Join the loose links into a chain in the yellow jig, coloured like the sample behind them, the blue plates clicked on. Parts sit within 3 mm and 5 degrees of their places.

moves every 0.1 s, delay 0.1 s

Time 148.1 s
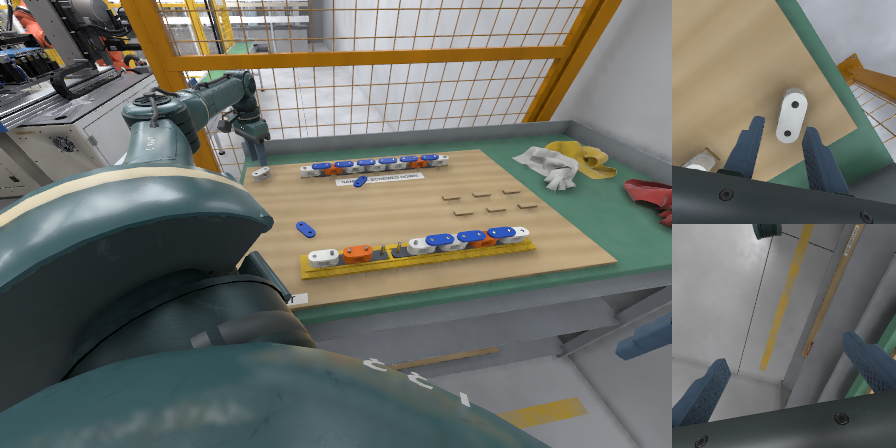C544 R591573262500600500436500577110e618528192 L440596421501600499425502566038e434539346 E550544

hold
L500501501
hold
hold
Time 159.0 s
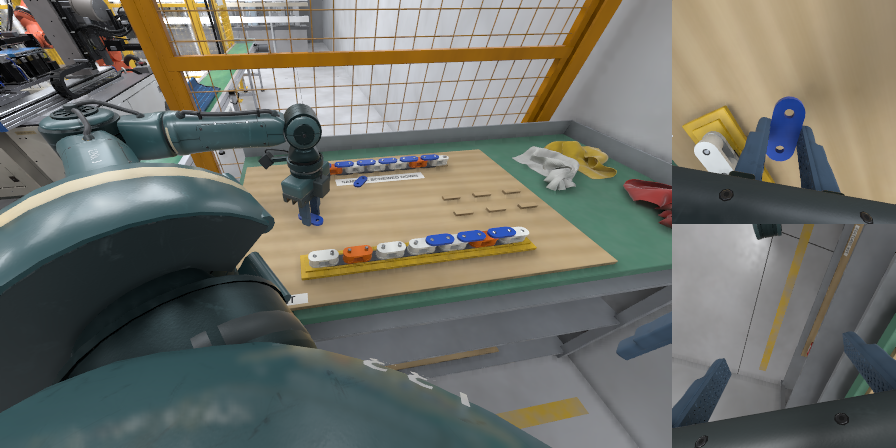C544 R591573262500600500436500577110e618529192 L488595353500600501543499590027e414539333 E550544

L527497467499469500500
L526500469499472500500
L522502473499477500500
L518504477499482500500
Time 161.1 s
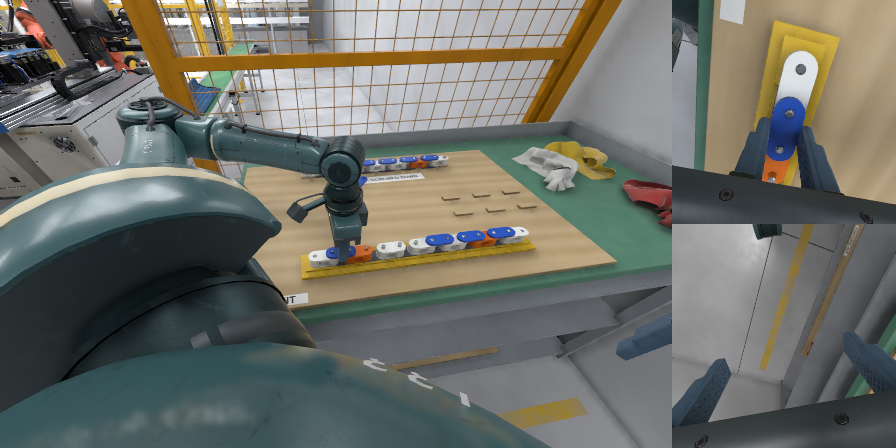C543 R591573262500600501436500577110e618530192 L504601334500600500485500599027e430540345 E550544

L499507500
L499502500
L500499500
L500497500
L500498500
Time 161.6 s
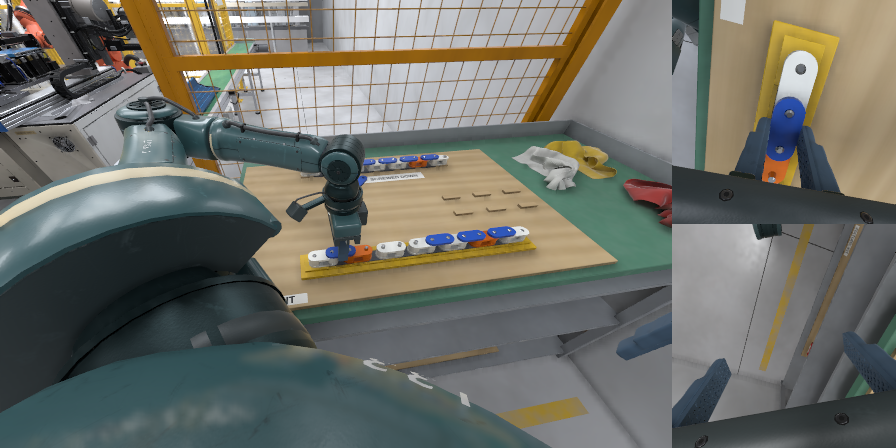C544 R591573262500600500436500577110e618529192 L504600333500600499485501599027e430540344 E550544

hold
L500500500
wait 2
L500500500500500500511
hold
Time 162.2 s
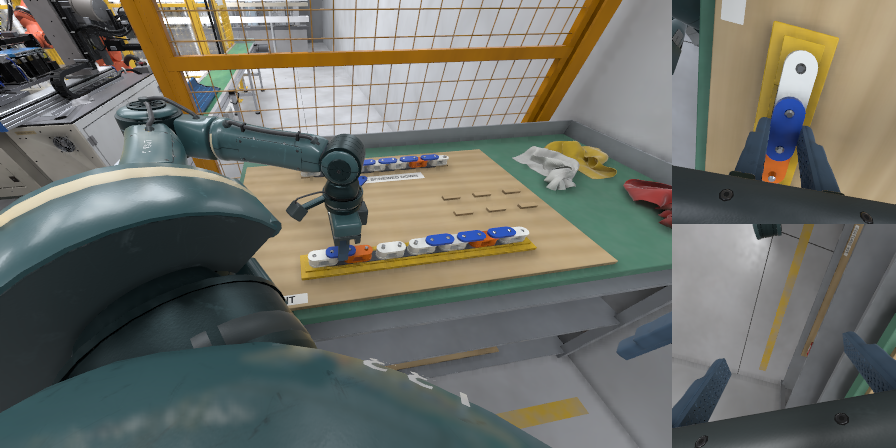C544 R591573262500600500436500577110e618529192 L504600333500600499485501599027e430540344 E550544

hold
hold
L500495500
L500486500
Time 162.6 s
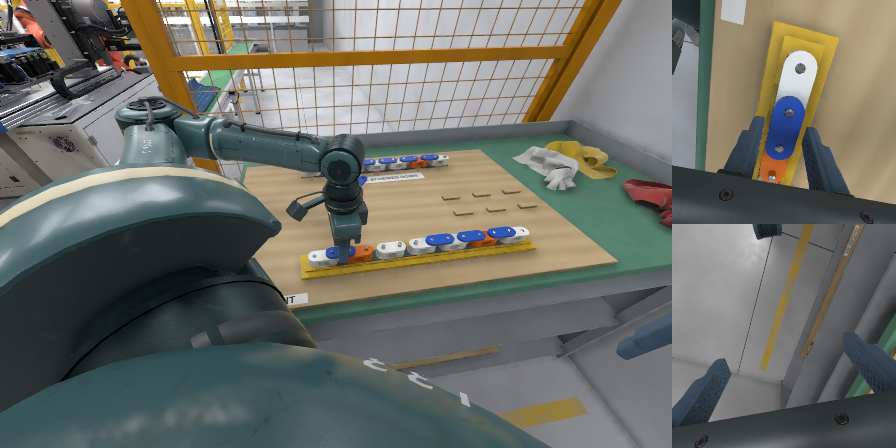C544 R591573262500600500436500577110e618529192 L504600333500600499485501599038e430540344 E550544

L490482506500495500500
L472485517500487501500
L459491526500480500500
Re500500501 L454497530500476500500e458502464
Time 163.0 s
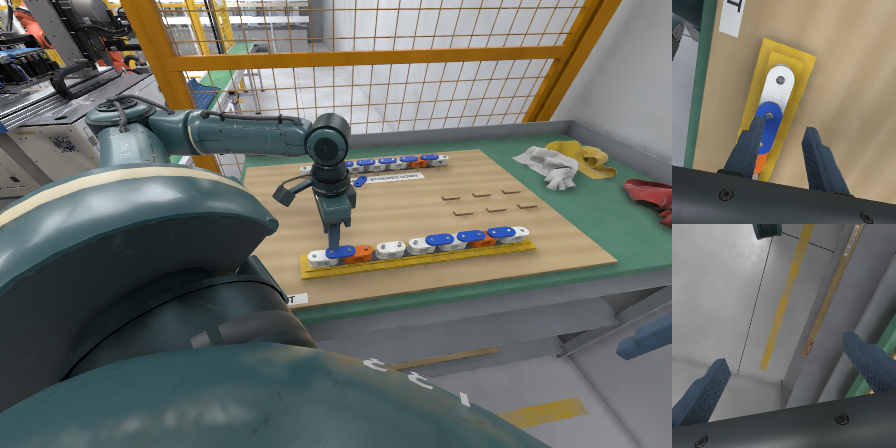C544 R591573262500600500436500577110e618529192 L496593338500600499472501596038e423539340 E550544

L453501530501474501500e465506464
L454502530501473501500
L453501530500472501500
L453501530500472500500
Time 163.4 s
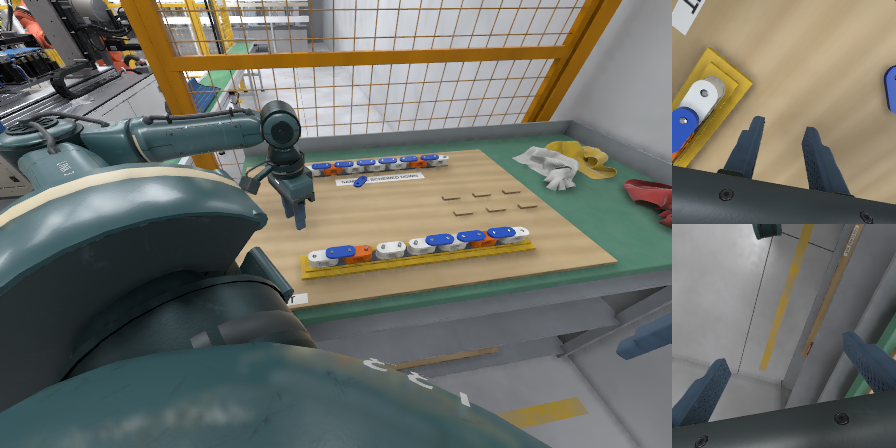C544 R591573262500600500436500577110e618529192 L475593351500600500436500577038e407540325 E550544

L454502529501473500500e486504476
L454502529501475501500
L460504525500480501500
L468508520500484501500
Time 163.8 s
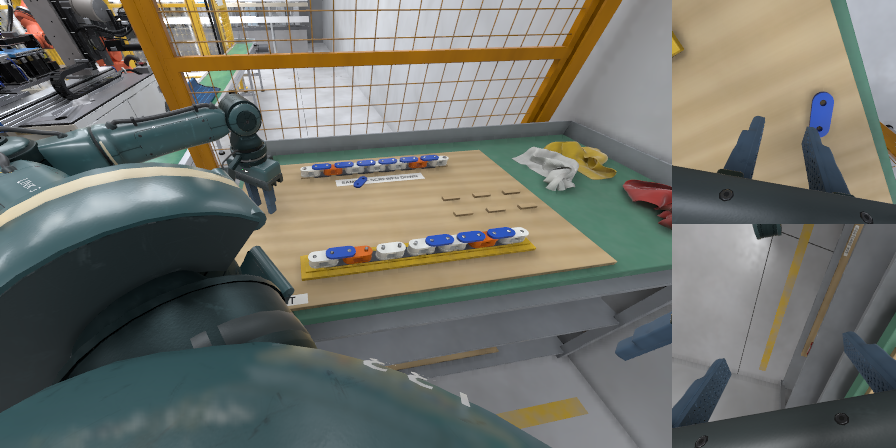C544 R591573262500600500436500577110e618530192 L455594364500600500411500547038e400541314 E550544

L478510514501489500500
L488510508501494500500
L495507503500497501500
hold
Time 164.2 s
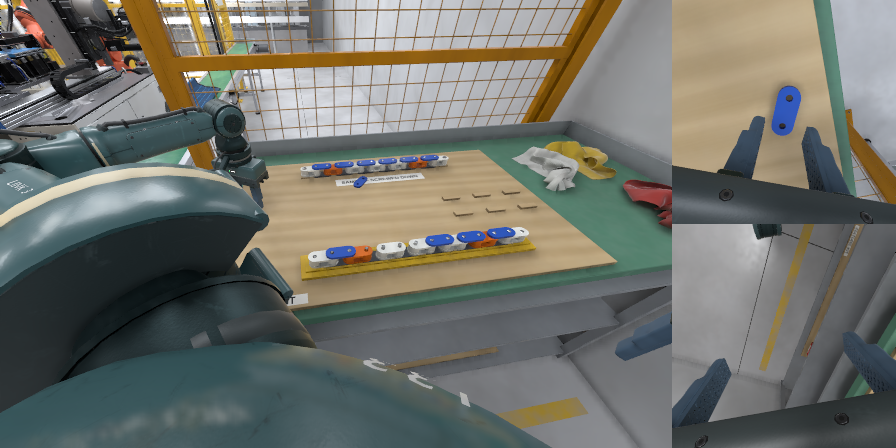C544 R591573262500600500436500577110e618530192 L447598369500600500406500533038e398541311 E550544

hold
hold
L500509501
L500519501
L500525501e501502502
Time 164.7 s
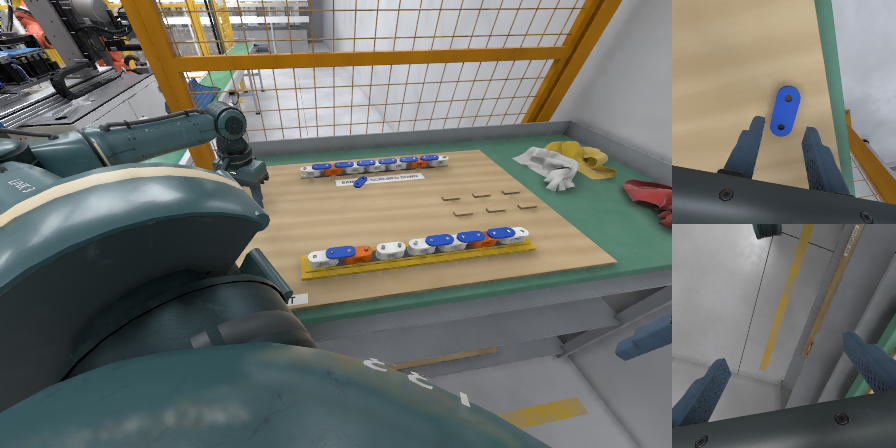C544 R591573262500600500436500577110e618530192 L447600369500600500405500533038e399540312 E550544

L500525500e500504500
L500519500
L500512500501500499500
L499506500
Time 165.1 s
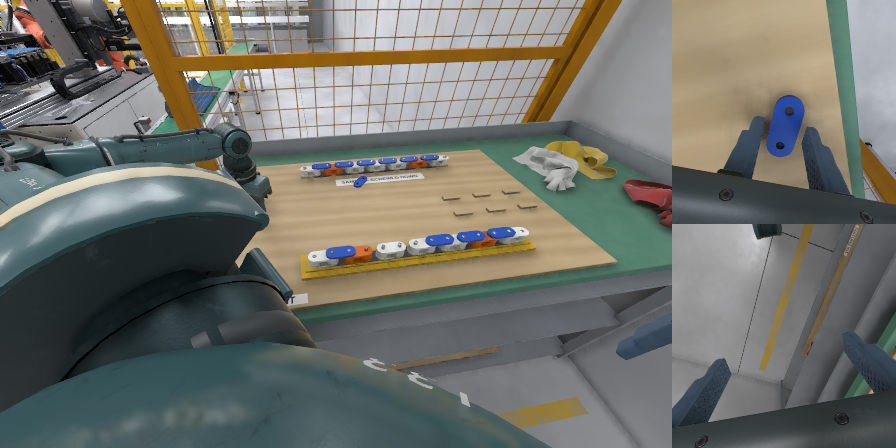C544 R591573262500600500436500577110e618529192 L447610370500600500406500533038e399541313 E550544

L499501500500500500500
hold
hold
L499501500500500500462
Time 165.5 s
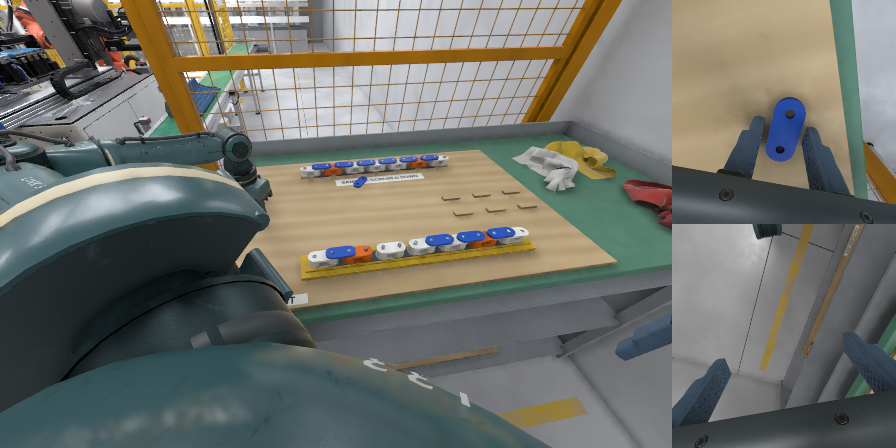C544 R591573262500600500436500577110e618530192 L447611370500600500406500533038e399541313 E550544

hold
hold
hold
hold
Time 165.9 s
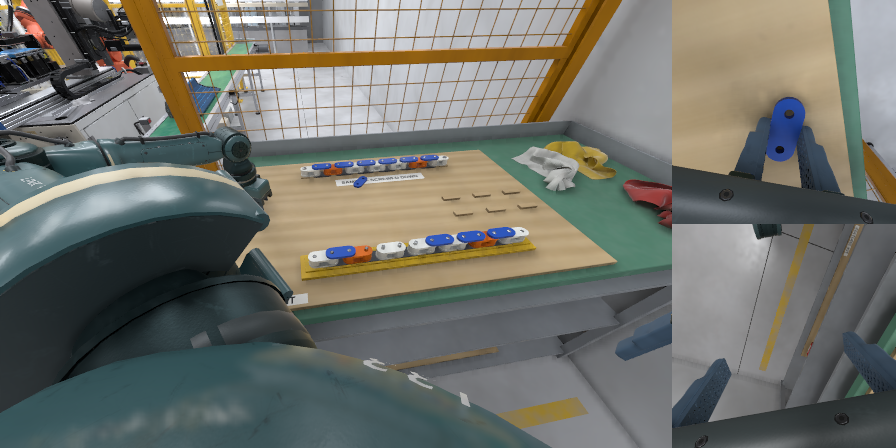C544 R591573262500600500436500577110e618530192 L446611370500600500406500533027e399541313 E550544

hold
L500498500
L500491500
L504478498500503500500
L510464496500509500500
L522463491500514501500
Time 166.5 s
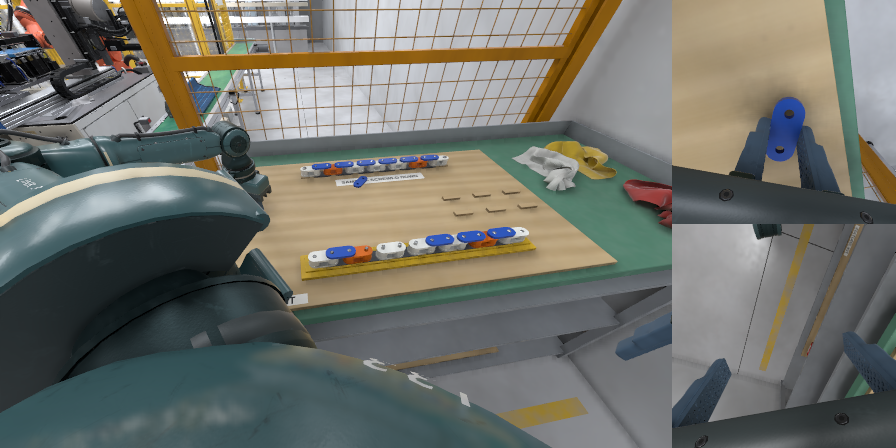C544 R591573262500600500436500577110e618529192 L447607369501600500406500534027e399541312 E550544

L537473484500516501500e508503514
L548485479500519500500
L550494478499520499500
L551499477499520500500
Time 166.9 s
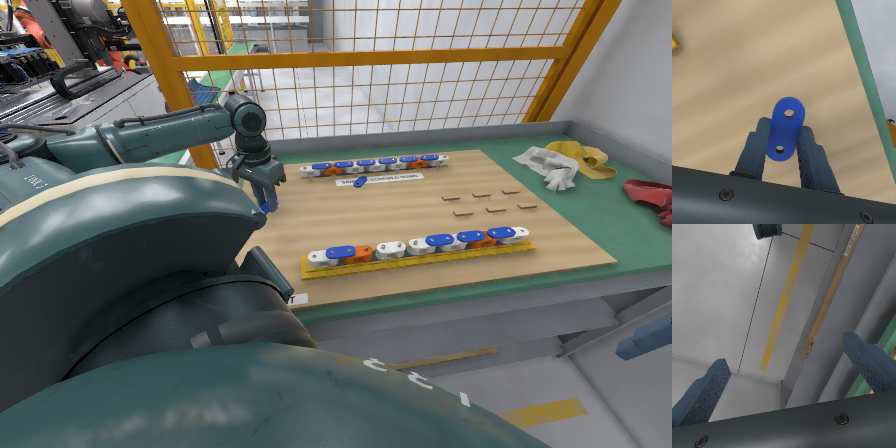C544 R591573262500600500436500577110e618529192 L462594363500600501417499556027e402541317 E550544

L551500477499521500500
L551499477500522499500
L551499478500521499500
L551499478500521500500
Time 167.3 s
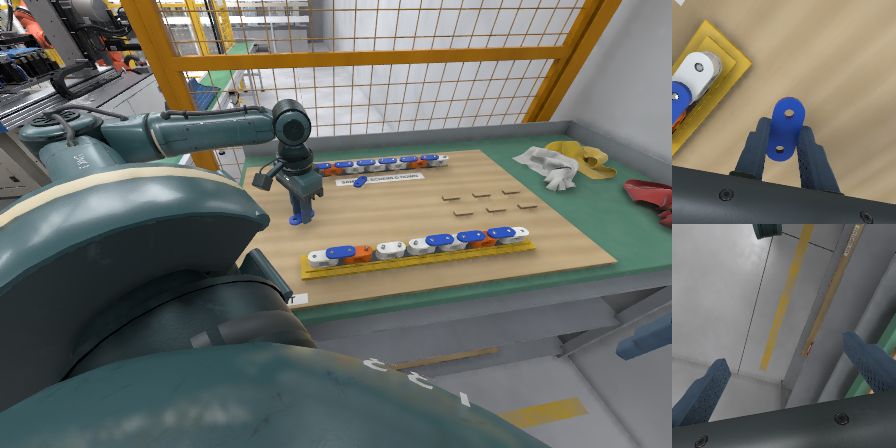C544 R591573262500600500436500577110e618529192 L484594353500600500439499580027e412539331 E550544

L551499478499521500500
L550500478499519499500
L547500479500517499500
Re500501500 L541502481500514499500e544496519
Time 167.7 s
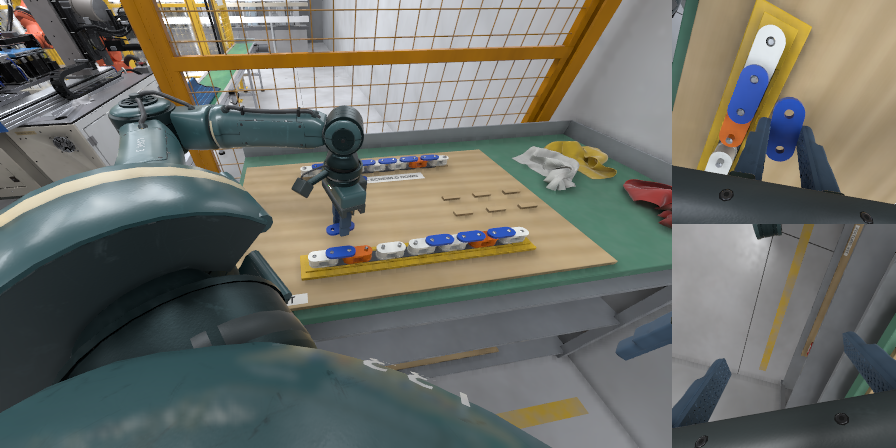C544 R591573262500600500436500577110e618529192 L506593343500600500467500594027e432539345 E550544

L534504485500511499500
L523506490500507500500
L512508495500504500500
L504507498
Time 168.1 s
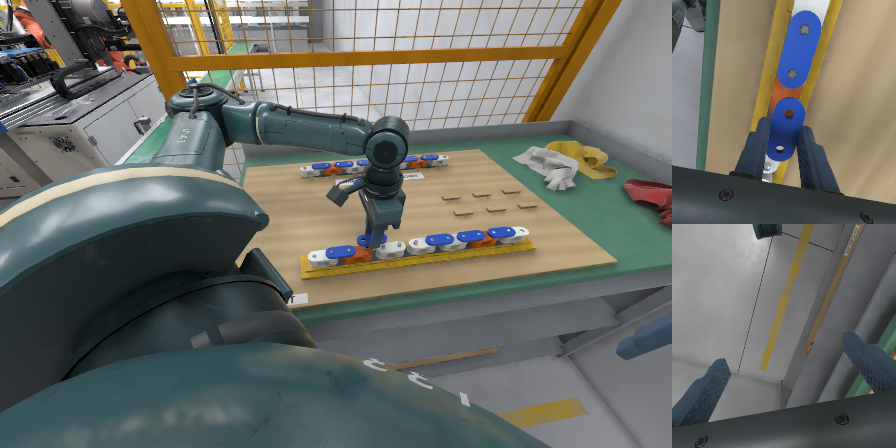C544 R591573262500600500436500577110e618529192 L521595336500600500483500599027e448538352 E550544

hold
hold
hold
L500501500
L500502500500500499500
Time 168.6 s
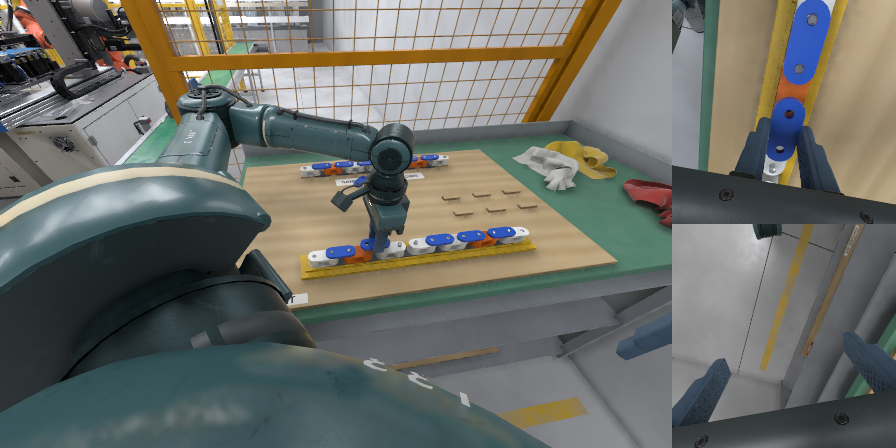C544 R591573262500600500436500577110e618530192 L523597336500600500485500599027e449538352 E550544

L500505500
L500508500
L500510500
L500512500
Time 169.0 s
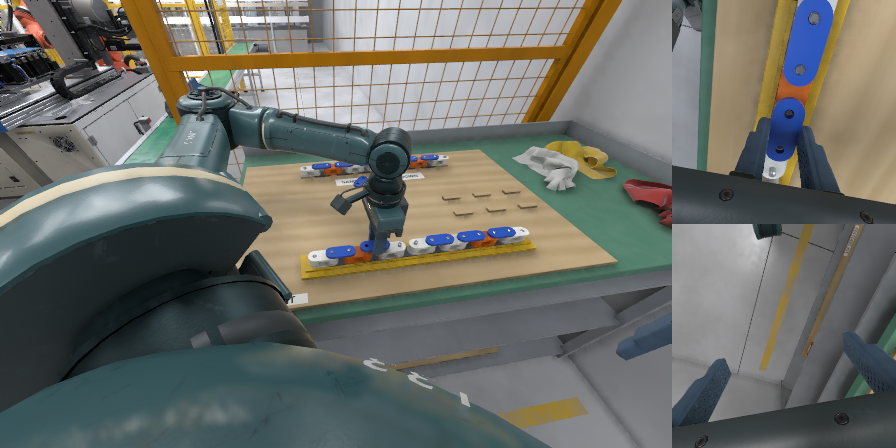C544 R591573262500600500436500577110e618530192 L523599336501600500485500599027e449539352 E550544

L500511500
L500513500
L500513500
L499512500
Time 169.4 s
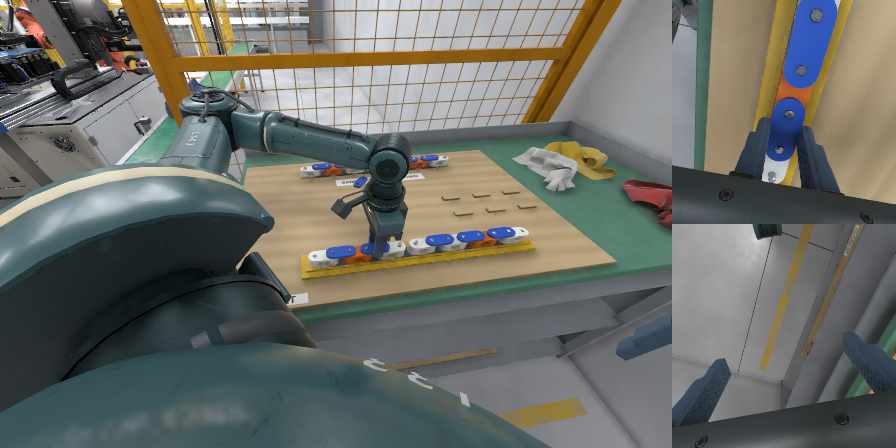C543 R591573262500600501436500577110e618530192 L523601336501600501485499599027e450540352 E550544

L499508500
L499503500
L500500500
L500497500
L500498500
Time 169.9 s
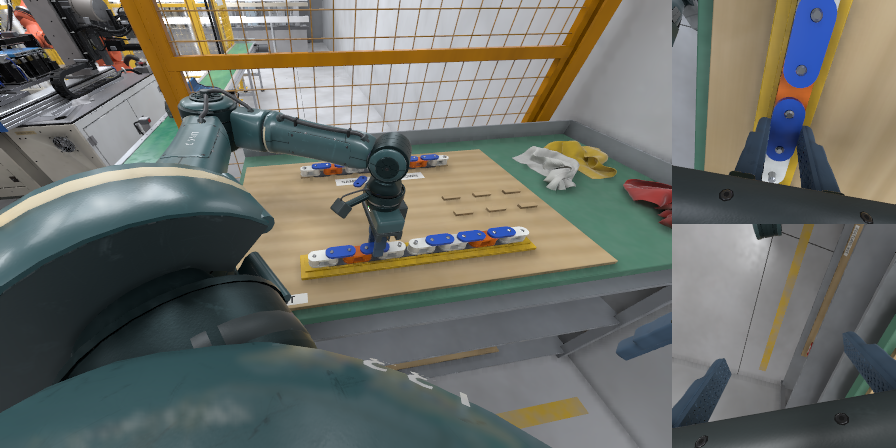C544 R591573262500600500436500577110e618530192 L523600336501600500485500599027e449540352 E550544

hold
L500500500
hold
hold
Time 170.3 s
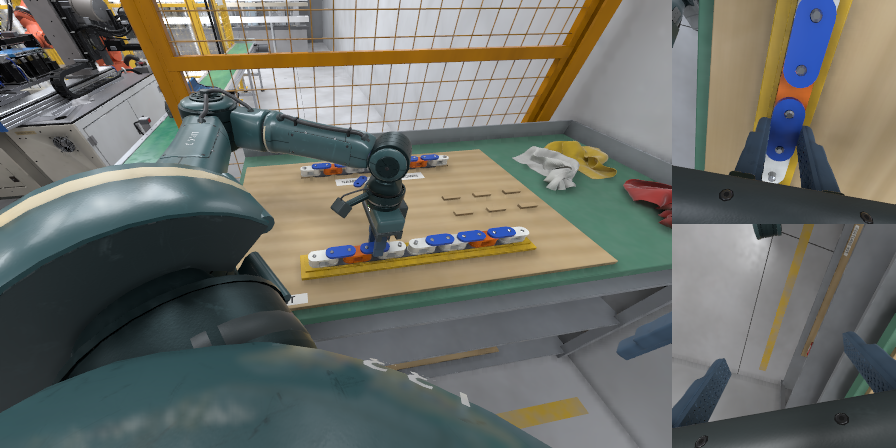C544 R591573262500600500436500577110e618529192 L523600336501600500485500599027e449540352 E550544

L500500500500501500511
hold
hold
hold
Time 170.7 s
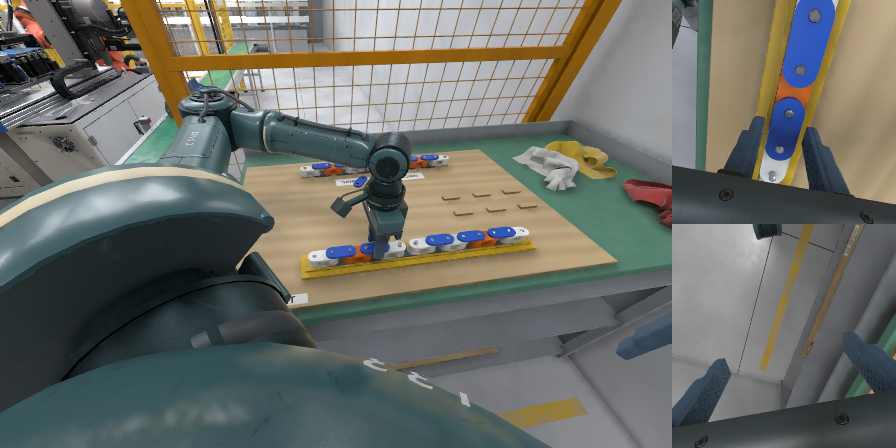C544 R591573262500600500436500577110e618530192 L523600336501600500486500599038e449540352 E550544

L500495500
L500486500
L499482512500496500500
L499485532500491500500
